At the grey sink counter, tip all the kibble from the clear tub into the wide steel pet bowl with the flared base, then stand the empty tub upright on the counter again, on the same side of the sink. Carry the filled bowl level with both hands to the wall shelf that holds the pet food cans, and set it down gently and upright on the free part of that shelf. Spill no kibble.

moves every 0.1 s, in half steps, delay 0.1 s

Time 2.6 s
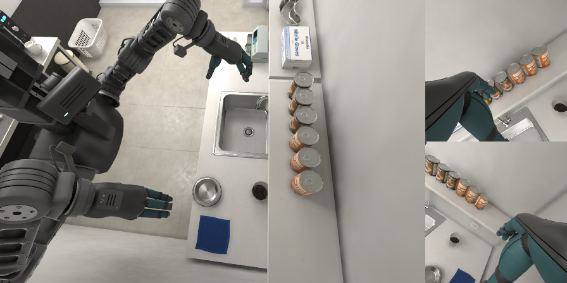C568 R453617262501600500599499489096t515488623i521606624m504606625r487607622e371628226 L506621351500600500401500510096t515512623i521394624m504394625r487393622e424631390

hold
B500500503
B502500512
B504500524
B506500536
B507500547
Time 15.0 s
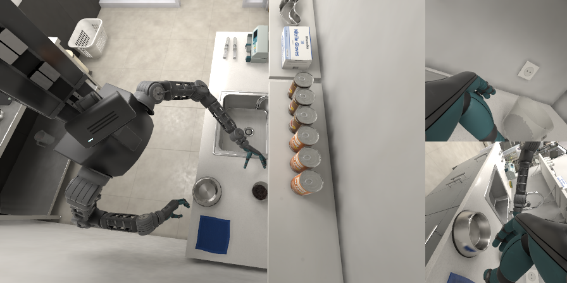C568 R443774259555581480540495592042t515518624i521575625m504575625r488576622e322753254 L547793321501543410400502500096t515512623i521394624m504394625r487393622e464742425

L519498495488496502500
hold
L502500498498498500500
hold
hold
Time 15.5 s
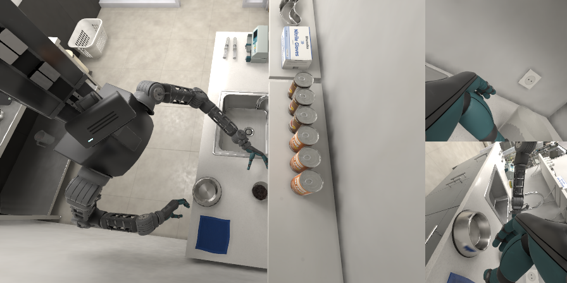C568 R443774259556581480540495592042t515518624i521575625m504575625r488576622e322753254 L551793320503533406400500496096t515512623i521394624m504394625r487393622e461747420

hold
Lt500503499i500496498m500498499
Lt500511495i500488494m500492495r500495498
Lt500518489i500482489m500488492r500489494
Lt504520485i500478484m500481486r500480487
Lt500514488m500486490r500485489
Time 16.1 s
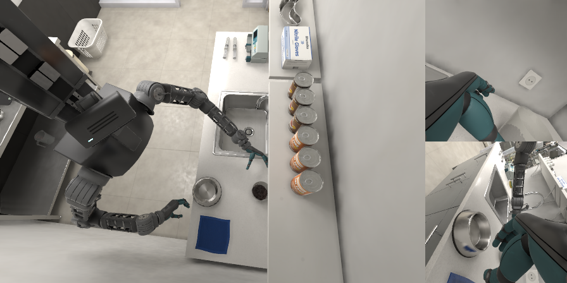C568 R443774259555581480540495592042t515518624i521575625m504575625r488576622e322753254 L551793320504534406400500496096t515523618i521387621m504387621r487388619e461748419

Lm500490492
Li500497496m500495496r500494494
hold
L500500498
L501504492
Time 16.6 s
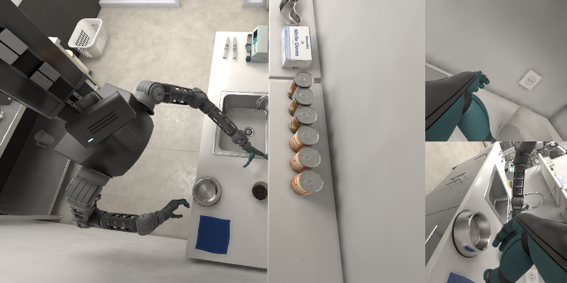C568 R443774259555581480540495592042t515518624i521575625m504575625r488576622e322753254 L551793320504534406400500496096t515536607i521371607m504371609r487370606e461748419

L501508482
L503516464
L505522450
L507528438
L508530432
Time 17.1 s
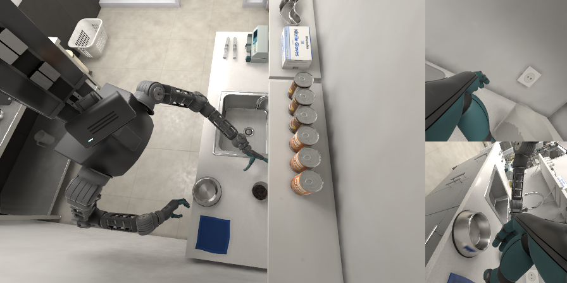C568 R443774259555581480540495592042t515518624i521575625m504575625r488576622e322753254 L552796313504533406400500496096t515536606i521371607m504370608r487369605e461750413

L508528430
L506522432t500496504i500506505m500506505r500506505
L505516438t500488510i500512510m500512510r500512510
L504512444i500512510m500512510r500512510
L503506452t500491506i500506504m500505504r500505504e498502443
